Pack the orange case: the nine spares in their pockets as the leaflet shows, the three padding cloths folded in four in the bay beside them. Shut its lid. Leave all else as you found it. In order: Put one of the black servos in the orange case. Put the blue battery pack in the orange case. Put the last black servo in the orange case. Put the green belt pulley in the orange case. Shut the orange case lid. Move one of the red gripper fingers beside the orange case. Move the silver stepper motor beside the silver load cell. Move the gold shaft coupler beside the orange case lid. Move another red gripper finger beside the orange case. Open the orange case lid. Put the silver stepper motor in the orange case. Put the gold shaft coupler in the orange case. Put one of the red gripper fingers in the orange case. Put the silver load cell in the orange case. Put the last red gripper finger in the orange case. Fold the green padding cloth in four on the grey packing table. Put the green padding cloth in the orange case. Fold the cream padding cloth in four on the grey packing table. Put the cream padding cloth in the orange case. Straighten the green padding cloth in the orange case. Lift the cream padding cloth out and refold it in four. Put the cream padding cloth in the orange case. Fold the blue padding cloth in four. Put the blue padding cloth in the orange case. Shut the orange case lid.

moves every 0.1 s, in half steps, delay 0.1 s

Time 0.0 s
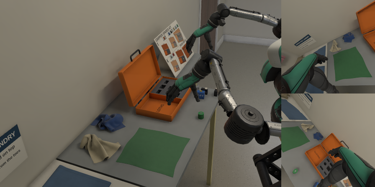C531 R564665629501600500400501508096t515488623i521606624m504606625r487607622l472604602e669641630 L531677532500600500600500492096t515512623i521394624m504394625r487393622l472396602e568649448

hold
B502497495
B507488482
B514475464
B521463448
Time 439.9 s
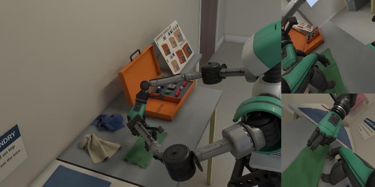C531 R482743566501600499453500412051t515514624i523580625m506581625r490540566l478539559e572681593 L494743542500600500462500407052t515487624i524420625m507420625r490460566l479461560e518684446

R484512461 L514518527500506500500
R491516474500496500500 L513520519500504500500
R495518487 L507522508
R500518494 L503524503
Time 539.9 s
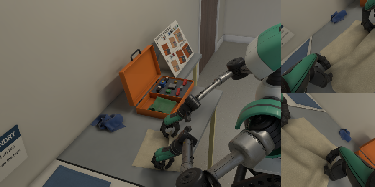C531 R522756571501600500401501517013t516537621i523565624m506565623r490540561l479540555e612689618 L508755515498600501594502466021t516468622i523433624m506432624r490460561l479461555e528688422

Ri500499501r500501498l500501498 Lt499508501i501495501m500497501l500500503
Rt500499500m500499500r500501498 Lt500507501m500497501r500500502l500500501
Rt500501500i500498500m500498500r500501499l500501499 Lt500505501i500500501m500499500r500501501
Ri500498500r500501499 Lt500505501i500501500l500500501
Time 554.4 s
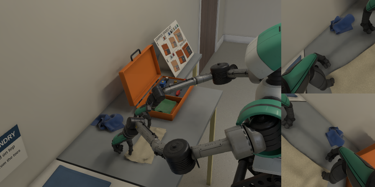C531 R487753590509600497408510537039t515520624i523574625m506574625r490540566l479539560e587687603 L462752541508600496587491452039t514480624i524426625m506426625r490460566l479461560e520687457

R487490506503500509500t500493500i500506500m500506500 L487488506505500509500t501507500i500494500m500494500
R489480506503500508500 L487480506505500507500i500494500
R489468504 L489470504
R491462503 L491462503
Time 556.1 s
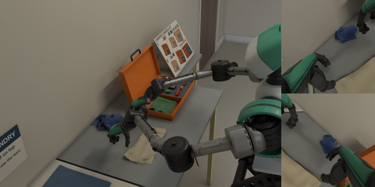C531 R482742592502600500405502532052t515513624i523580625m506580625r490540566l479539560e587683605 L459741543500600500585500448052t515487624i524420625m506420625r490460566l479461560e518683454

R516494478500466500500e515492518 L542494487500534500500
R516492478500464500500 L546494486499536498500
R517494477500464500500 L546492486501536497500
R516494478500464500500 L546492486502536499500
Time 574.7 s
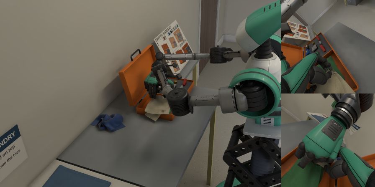C531 R504736637494599484458484411002t516541622i523558625m506557624r490543556l478541551e596688660 L521736629493599485457483411000t515457622i524444624m506443624r490457556l478458551e528681534

R507516521500500500500 L510516522
R509516520502500499500 L509516520
R510516522 L509516520502498499500
R510516522504500499500 L510516522504498499500
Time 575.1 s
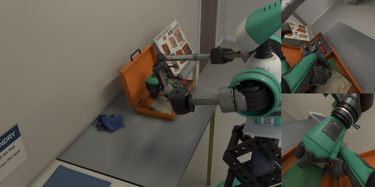C531 R506740642494599485458483411002t516541622i523558625m506557624r490543556l478541551e597689661 L523739633493599485457483411000t515457622i524444624m506443624r490457556l478458551e530682538

R510514522 L512514521504500499500
R509514520506498498500 L512512521506500498500
R510514522508500497500 L512512521506500498500
R508512518508500497500 L509512520508500497500
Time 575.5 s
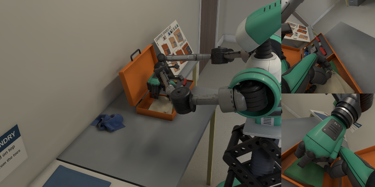C531 R508743646495599487459486410002t516541622i523558625m506557624r490543556l478541551e598690662 L525742638494599488458486410000t515457622i524444624m506443624r490457556l478458551e532684542

R508510516505500496500 L508510516508500497500
R506506513505500496500 L506508511
R503504508 L505504507504500499500
R501500504
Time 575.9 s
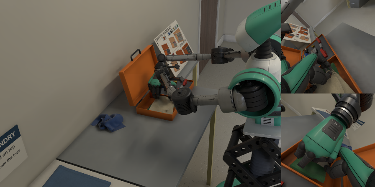C531 R509745649497600491458491410002t516541622i523558625m506557624r490543556l478541551e598690662 L527744641496600491458490410000t515457622i524444624m506443624r490457556l478458551e534686543

L501500502
hold
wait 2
R501500502502500499500
L503498501
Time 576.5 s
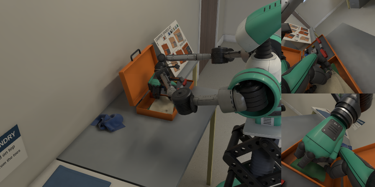C531 R509745650497600491458491410002t516541622i523558625m506557624r490543556l478541551e598690662 L527744641496600492457491410000t515457622i524444624m506443624r490457556l478458551e534687544

R504498505502500499500 L504498505501500497500e501494502
R505498507502500499500 L505498507
R505498509t500505498i500498499m500499499r500499502l500500501 L505498507504500499500t501497499i499502499m500502499r500501502l500501501
R503498508502500499500t499493501i501505500m500506500r500498506l500499503 L505498507t500509501i500494500m501494500r500501503l501501503
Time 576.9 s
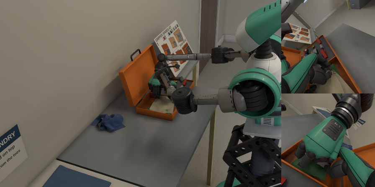C531 R510745651498600493458493409002t516541622i523558625m506557624r490543556l478541551e598689662 L527744642497600493457492410000t515457622i524444624m506443624r490457556l478458551e534686544

R502496506504500499500t499485502i501510501m500511501l501498507 L504498505502500499500t500517502i500489501m501489501r500502508l501502507
Rt499484502i501510501m500511501l501498506 Lt499518502i500488501m500488501r500502507l501502506
R503498501i500506501m500507501r500500502 L503498501502500499500t499511502m500493501
Rt500496500i500502500m500502500r500500502l500500502 L501498502i500497500r500501503l500501502
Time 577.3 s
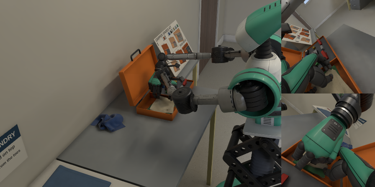C531 R510745652499600495458495409022t515529624i524566625m506566625r490541562l479539557e598689663 L528744643498600494457494410022t515471624i524434625m506434625r490459563l479460557e535686545

R503498501502500499500t500499500r500500502l500500502 L501496502502500499500l500500502
Rt500499500i500501500m500501500r500500502 Lt500501500i500499500m500499500
R501496504r500500502 L503496501502500499500
R501496504502500499500r500500502 L501496504
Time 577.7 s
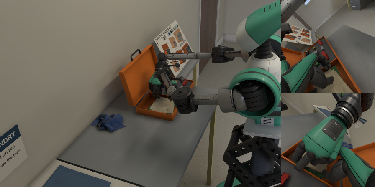C531 R511744652499600496458495409029t515525624i524568625m506569625r490541564l479539559e599689663 L528743644498600495457495410029t515475625i524431625m506431625r490460566l479461560e535686545

R501492504i500501500 L501492504502500499500m500499500
R503490503502500499500 L501488504502500499500
R503484501502500499500 L503482501504500499500
R501476497504500499500 L502476499
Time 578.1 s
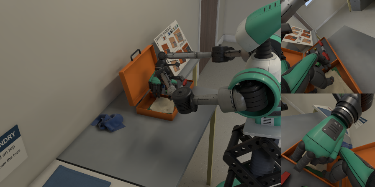C531 R511743653499600497458497409030t515524624i524570625m506570625r490541566l479539560e599688664 L528742644498600496457496410031t515476625i523430625m506430625r490460566l479461560e535686545

R498468494504500499500 L498468494503500497500
R497462492504500499500e498478507 L497464491503500497500
R497462491503500497500 L495464491
R497466492 L497466492502500499500
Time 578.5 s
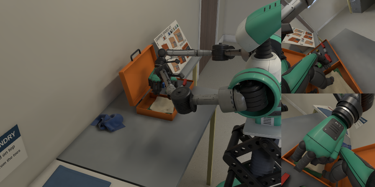C531 R511738652500600499458499409031t515524624i524570625m506570625r490541566l479539560e599685665 L528737644500600499457499410031t515476625i523430625m506430625r490460566l479461560e533685542

R497476492502500499500 L498474494502500499500
R499484496 L498484494
R499490498
hold
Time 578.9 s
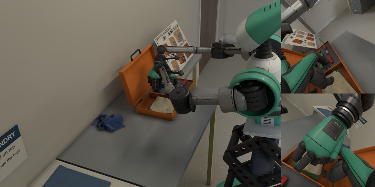C531 R510732651501600501458501409031t515524624i524570625m506570625r490541566l479539560e599683665 L528731643500600500457500410031t515476625i523430625m506430625r490460566l479461560e532683540

hold
hold
R502498499500504500500t500501500i500499500m500499500 L499496492500496500500t501498500
R506494498500508500500t500506499i499496499m500497499r500500499l500500499 L496492482500492500500t501493499i500502500m500503500r500500499l500500499
R510490499500516500500t500501500i500499500m500499500r500499500l501500500 L493486467500484500500t500498500m500502500r500499500l501500500
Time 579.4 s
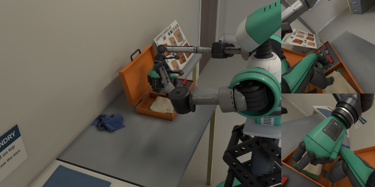C531 R510732651501600500457501410030t515524624i524570625m506570625r490541566l479539560e599683666 L528731642501600500458500409031t515476625i523430625m506430625r490460566l479461560e531683540

R512484498500524500500t500507499i500496499m500497499r500500499l500500499 L492482452500478500500t500496499e474488437
R515482499500530500500t500499501i500500501m500500501r500500501l500500501 L491478437500470500500t500502500m500501500r500500501
R518480496500534500500t500504500i500498500m500498500r500501500l500500499 L488476428500466500500
R518480492499536498500t500497501i500501501m500500501r500500501l500500501 L485478427500464500500
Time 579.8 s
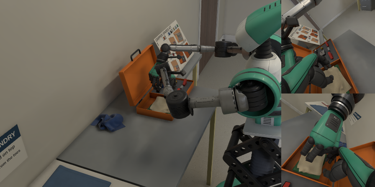C531 R512729651501600501444501417022t515529624i524566625m506567625r490540565l479539559e605683670 L526727633500600500472500404024t515471624i523432625m506432625r490459566l479461560e526681528

R516480486498536501500 L482482430499464498500
R514486480500536500500i500501500m500501500e537490521 L481488433499466498500
R514490474500536500500e532488519 L478492436497466499500
R514492466500536500500 L476496436498464501500
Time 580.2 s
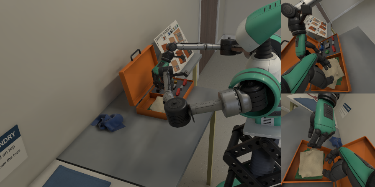C531 R515726649502600500425501434025t515527624i524567626m506567625r490540566l478539560e614682675 L522724619500600501496501400026t515473624i523432625m506433625r490460566l479461560e524679511

R513494464500536500500 L474498437498464501500
R513494464500536500500 L475500439500464500500
R511494464500536500500 L475500439499464498500
R510494463498536501500 L475500439499464498500
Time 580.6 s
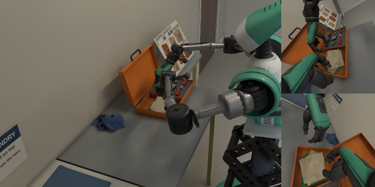C531 R518724642502600501411502454026t515527625i524567625m506568625r490540566l478539560e618681677 L517723606500600501521501402026t515473624i523432625m506433625r490460566l479461560e524678498

R512496460498536501500 L474500437498464501500e513488447
R512498460500536500500 L471502436498464501500e515488446
R511498458500536500500 L470500432498464501500e518490447
R510500454500536500500 L467502429500464500500e522494446
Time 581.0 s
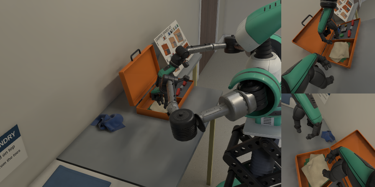C531 R520724634501600500402501478026t515527625i524567625m506568625r490540566l478539560e619680677 L511723594500600501546500411026t515473624i523432625m506433625r490460566l479461560e527677487

R510502450500536500500 L466502425500464500500e523492445
R510502448500536500500 L465504423499464498500e526492447
R508502449500536500500 L465504423497466499500e525492451
R505500454500532500500 L468502431498468501500e525490457
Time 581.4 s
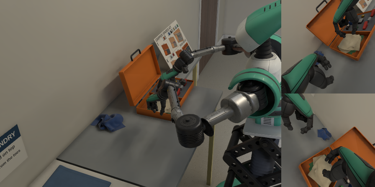C531 R522724624501600500400501503026t515527625i524567625m506568625r490540566l478539560e614682675 L505724579501600501567500425026t515473624i523432625m506433625r490460566l479461560e532675475

R506504462500528500500 L473504441498472501500
R505500471500520500500 L479502458500480500500
R504502482499514498500 L488502472500488500500
R501500491 L494500487500494500500
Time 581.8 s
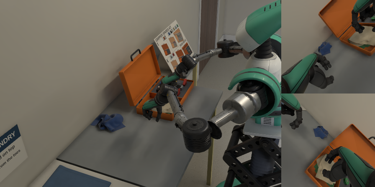C531 R523724616501600500403501523026t515527625i524567625m506568625r490540566l478539560e608684671 L499725567500600501580500440026t515473624i523432625m506433625r490460566l479461560e536674468

hold
L500500500
hold
hold
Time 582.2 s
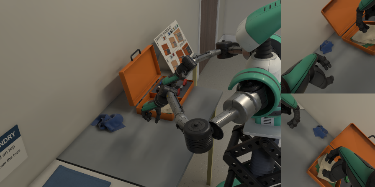C531 R523724615502600499403502525026t515527625i524567625m506568625r490540566l478539560e606684670 L498725565500600501581500442026t515473624i523432625m506433625r490460566l479461560e537674467

R497502503501502502500t500494500i500505500m500505500
R489504506499506503500t500489500i500511500m500510500
R479508512495512504500t500484500i500515500m500515500
R470510517493516505500t500482500i500517500m500517500e494502496
R463516521491520505500i500513500m500513500
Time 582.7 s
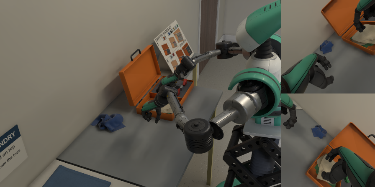C531 R521725616500600498404501529045t515517625i524577626m506577625r490540566l478539560e606685669 L498725565500600501581500442026t515473624i523432625m506433625r490460566l479461560e537674467

R457516523490522508500
R455518524488524508500
R455520524489524510500
R459522523491522510500
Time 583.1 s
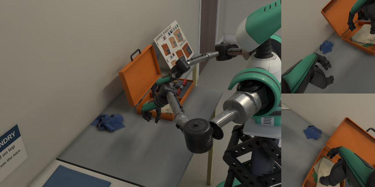C531 R512729621495600492410499543070t515504625i524590626m506589625r490540566l478539560e604687668 L498725565500600501581500442026t515473624i523432625m506433625r490460566l479461560e537673467

R464526519490520508500
R472530516490518508500
R477536512492514507500
R482538510494512506500
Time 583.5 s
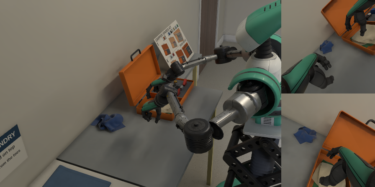C531 R505734625488598486417498556071t515504625i524590626m506590625r490540566l478539560e603691665 L498725565500600501581500442026t515473624i523432625m506433625r490460566l479461560e537673467

R486534507494510506500e500512494
R491532503495508504500
R492528503497504503500
R496526499499502503500
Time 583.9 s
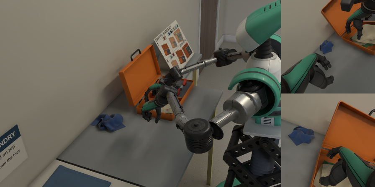C531 R502741626484597483422498562071t515504625i524590626m506590625r490540566l478539560e603694663 L498725565500600501581500442026t515473624i523432625m506433625r490460566l479461560e537674467

R497524499
R499522496
R499520498
R499522498
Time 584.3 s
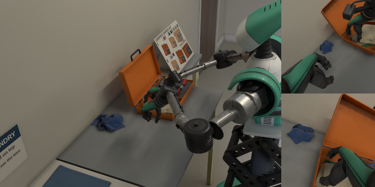C531 R501746626482597482422497563071t515504625i524590626m506590625r490540566l478539560e603696662 L498725565500600501581500442026t515473624i523432625m506433625r490460566l479461560e537674467

R499522498
R499520498
R499516498
R499512498
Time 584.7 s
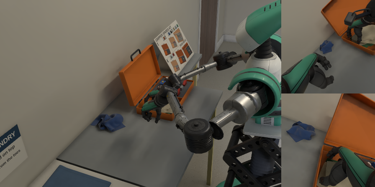C531 R500751625482597483422497563071t515504625i524590626m506590625r490540566l478539560e603698661 L498725565500600501581500442026t515473624i523432625m506433625r490460566l479461560e537674467

R499508498
hold
hold
hold
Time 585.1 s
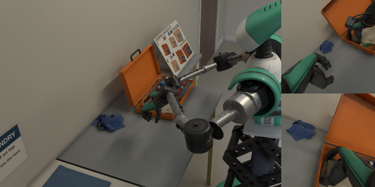C531 R500753625482597483422497563071t515504625i524590626m506590625r490540566l478539560e603699660 L498725565500600501581500442026t515473624i523432625m506433625r490460566l479461560e537674467

hold
R502500499
R502502499
R500504500
R500504500
R500504500
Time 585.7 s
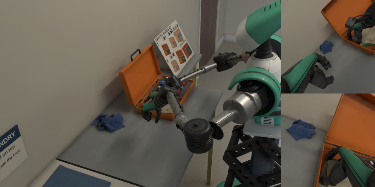C531 R500753625482597483422497563071t515504625i524590626m506590625r490540566l478539560e603699660 L498725565500600501581500442026t515473624i523432625m506433625r490460566l479461560e537674467

hold
R500502500
R500502500
R500504500
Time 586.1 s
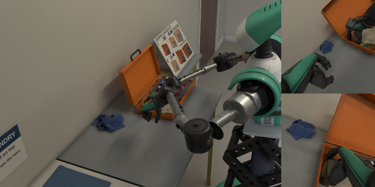C531 R500754625482597483422497563071t515504625i524590626m506590625r490540566l478539560e603699660 L498725565500600501581500442026t515473624i523432625m506433625r490460566l479461560e537674467

hold
hold
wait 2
R500502500
hold
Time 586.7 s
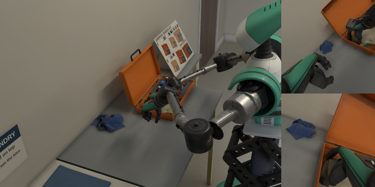C531 R500754625482597483422497563071t515504625i524590626m506590625r490540566l478539560e603699660 L498725565500600501581500442026t515473624i523432625m506433625r490460566l479461560e537674467

R500504500
hold
R500504500
hold
Rm500501500
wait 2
R503504501t500498500i500502500m500503501
R504502499500498500500t500497500m500504501
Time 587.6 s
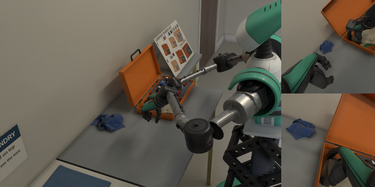C531 R500755625482597483422497563071t515504625i524590626m506590625r490540566l478539560e603699660 L498725565500600501581500442026t515473624i523432625m506433625r490460566l479461560e537674467

R506502498t500495500i500504500m500506501
R506504498500496500500t500495500m500506500
R506504498t500494500i500504500m500507500
R506502498499496498500t500495499
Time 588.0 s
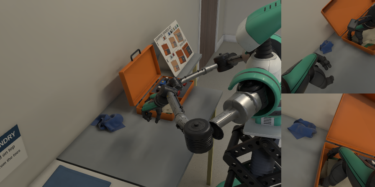C531 R501755625482597482421497561081t515499625i524594626m507595626r490540566l478539560e604700660 L498725565500600501581500442026t515473624i523432625m506433625r490460566l479461560e537674467

R506502498t500494499i500503500m500506499
R506502498500498500500i500502500
R506504498500498500500t500497500i500504500m499506499
R506502498t500499501
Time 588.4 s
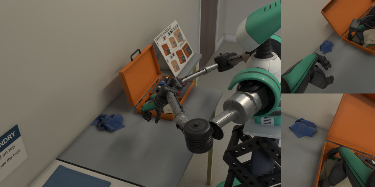C531 R502755624483597482420497560091t516493624i524598626m507601625r490540566l478539560e604700661 L498725565500600501581500442026t515473624i523432625m506433625r490460566l479461560e537674467

R506502498500496500500t499498500i500504500m499505500
R506502498
Rt499497499i500503499m500504500
R506502498500498500500
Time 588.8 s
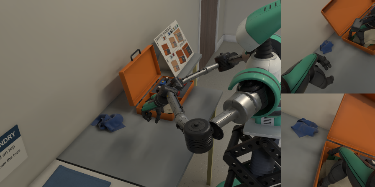C531 R503755624483597482419497558096t516491624i524603625m506606625r490540566l478539560e605700662 L498725565500600501581500442026t515473624i523432625m506433625r490460566l479461560e537674467

R506502498t498495498i500503499m500504500
R505502496500498500500m500502500
R503502497500498500500m500501501
Rt499498499m500499501
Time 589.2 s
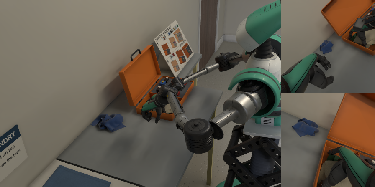C531 R504755623484597481418497557096t515487622i524604625m506610625r490540566l478539560e606700662 L498725565500600501581500442026t515473624i523432625m506433625r490460566l479461560e537674467

Rm500498501
Rm501497501
Rt500501500m501496501
Rm500496500
Rt501502500m500496500
Rt501503501m499496500
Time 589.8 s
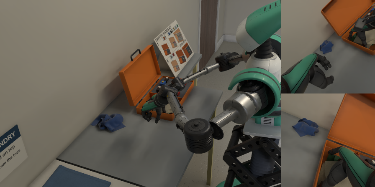C531 R504755623483597482418497557096t514486622i524605624m507609625r490540566l478539560e606700662 L498725565500600501581500442026t515473624i523432625m506433625r490460566l479461560e537674467

Rt501504501
Rt500504501m499496501
Rt499504501
Rt499503500
hold
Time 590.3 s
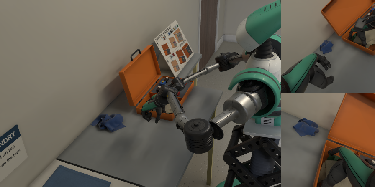C531 R504755623483597481418497557096t515490623i524605624m506606625r490540566l478539560e606700662 L498725565500600501581500442026t515473624i523432625m506433625r490460566l479461560e537674467

Rt500501500
Rt500504501i500498501m500495500
R502500499t501502501i500499500m500497500
R503494501
R501486502i500501500m499499501
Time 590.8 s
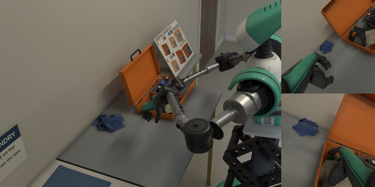C531 R505755623483597481418497557095t515494623i524603625m507604625r490540566l478539560e606700662 L498725565500600501581500442026t515473624i523432625m506433625r490460566l479461560e537674467

R501476504t500498500
R503468503502496499500t499496500m500502500
R505460502504492499500t499495500
R506454498506486498500
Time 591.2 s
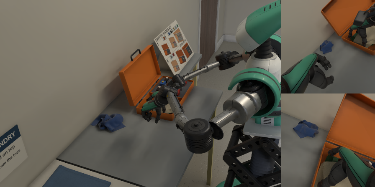C531 R505750624484597482417497556096t515491624i524605625m506604626r490540566l478539560e607698663 L498725565500600501581500442026t515473624i523432625m506433625r490460566l479461560e537674467

R509454495507482495500
R511456494508474497500
R513464494508468497500
R513474494508466499500
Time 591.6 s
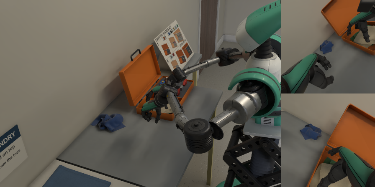C531 R507742623488598484410496543096t515489623i524605625m506605625r490540566l478539560e607694666 L498725565500600501581500442026t515473624i523432625m506433625r490460566l479461560e537673467

R512484492506464500500e511478519
R512490492503464501500
R513492494503464501500
R514492491503464501500
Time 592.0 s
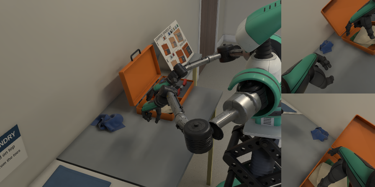C531 R509739622492599485402495519096t515489623i524605625m506605625r490540566l478539560e609690670 L498725565500600501581500442026t515473624i523432625m506433625r490460566l479461560e537674467

R514494491503464501500
R514494491501464502500
R512496492503464501500
R512494492503464501500
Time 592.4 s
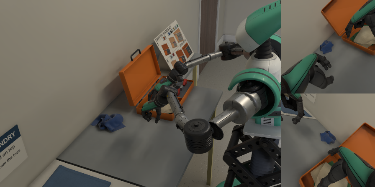C531 R512737620494599485400493494096t515489623i524605625m506605625r490540566l478539560e612688672 L498725565500600501581500442026t515473624i523432625m506433625r490460566l479461560e537674467

R512494492503464501500
R513494494501464502500
R514496491501464502500
R514498491501464502500
